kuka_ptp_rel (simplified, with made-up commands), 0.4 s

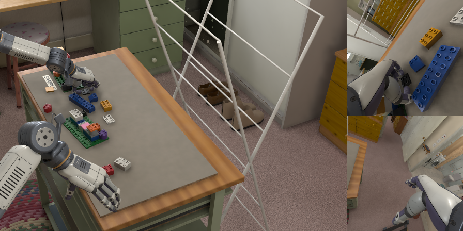R joints 94 30 -69 94 -118 95 -123, 616 -107 295, 0 0 -100, 100 0 0, 96, tips 15 -12 123, 21 106 124, 4 106 125, -13 107 122, -28 104 102. L joints 82 99 -107 86 60 -34 33, 388 730 7, -10 18 -98, -87 -48 -1, 21, tips 16 -22 107, 17 -73 108, 7 -44 75, -10 -40 66, -22 -39 60. Torso joints 695. Base. Camera 855 -947 1214, -5 79 -61, 100 9 4

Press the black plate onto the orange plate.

R: PTP_REL {A1 0.02, A2 -0.09, A3 -0.03, A4 -0.11, A5 -0.02, A6 0.00, A7 -0.02}
L: PTP_REL {A1 -0.11, A2 -0.23, A3 -0.15, A4 -0.30, A5 0.07, A6 0.25, A7 0.06}
L: GRIP(15.0)
L: SET_thumb({thumb_x 1.0, thumb_y -1.9, thumb_z 0.0})
L: SET_index({index_x 0.8, index_y 4.2, index_z -1.0})
